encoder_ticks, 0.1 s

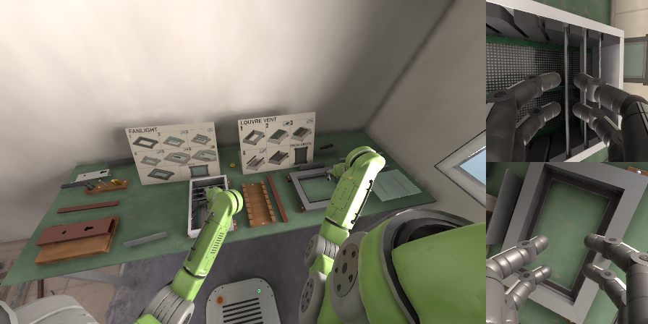R joints 41 -8 45 92 131 133 -111, 437 -501 140, 30 -25 -92, -90 -39 -19, 36, tips 18 -26 147, 18 26 147, -18 26 147, -18 -26 147. L joints -37 -23 49 83 107 112 -3, 493 73 72, 55 33 -77, 82 -4 57, 13, tips 18 14 146, 18 -14 146, -18 -14 147, -18 15 147. Torso joints 751. Base. Camera 109 -16 744, 64 -12 -76, -18 -98 0
2509,1956,2563,3091,3538,3566,781,36,18,-26,147,18,26,147,-18,26,147,-18,-26,147,1624,1791,2610,2989,3260,3324,2019,13,18,14,146,18,-14,146,-18,-14,147,-18,15,147,751,0,0,2048

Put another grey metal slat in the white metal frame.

2509,1956,2563,3092,3538,3566,781,35,18,-26,147,18,26,147,-18,26,147,-18,-26,147,1622,1778,2629,3000,3256,3348,1994,13,18,14,147,18,-14,146,-18,-14,147,-18,15,147,751,0,0,2048
